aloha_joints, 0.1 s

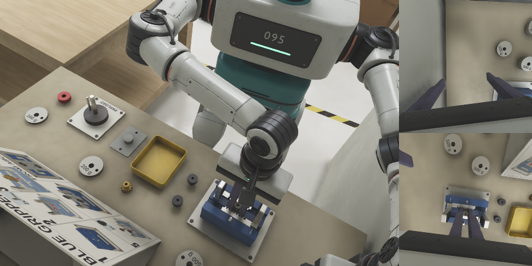R joints 103 0 -95 68 -76 90 -102, 486 48 76, 0 0 -100, -19 -98 0, 14. L joints 85 15 -46 42 53 -113 17, 626 241 99, 0 0 -100, 0 -100 0, 128. Torso joints 239. Camera 811 6 702, -60 -13 -79, -34 93 10
[1.484, 0.267, -0.805, 0.737, 0.924, -1.973, 0.300, 1.00, 1.789, -0.002, -1.658, 1.183, -1.335, 1.576, -1.778, 0.11, 0.239]

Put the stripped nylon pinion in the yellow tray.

[1.484, 0.267, -0.805, 0.736, 0.924, -1.973, 0.300, 1.00, 1.806, -0.004, -1.646, 1.172, -1.324, 1.595, -1.783, 0.07, 0.239]
